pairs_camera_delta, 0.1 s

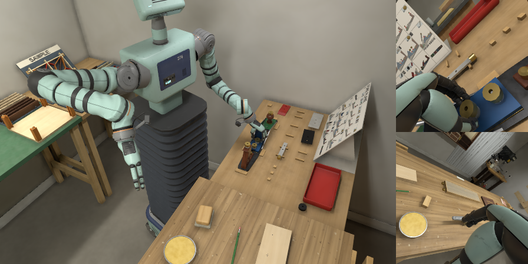R -180 128 901, 5 77 63, 29 60 -75, 81, tips 13 -10 103, 18 89 104, 3 90 105. L 314 38 1570, 3 78 62, -94 -19 29, 26, tips 12 -19 104, 20 -58 106, 6 -57 106. Base. Camera 1081, -5 -77 -63

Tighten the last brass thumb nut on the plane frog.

R: position x=+0 y=+2 z=-1 | L: position x=-2 y=+1 z=-1 rotation rx=+0.1 ry=-9.8 rz=-8.6 grip=-9 thumb thumb_x=+0 thumb_y=-5 thumb_z=+0 index index_x=+0 index_y=+7 index_z=+0 middle middle_x=+0 middle_y=+6 middle_z=+0 | base forward=+0 left=+0 turn_left=+0.0
